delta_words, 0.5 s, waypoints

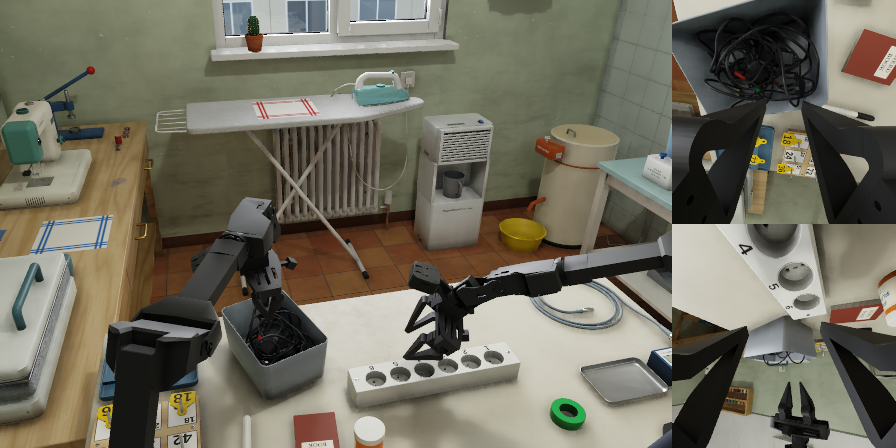R 137 674 780, -66 74 15, -15 7 -99, 66. L -123 616 797, 0 100 6, 31 5 -95, 33. Camera 789, 0 48 87, 100 -1 0

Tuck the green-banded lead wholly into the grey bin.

L left 6 down 28 tipnear 3 ccw 27 close 3
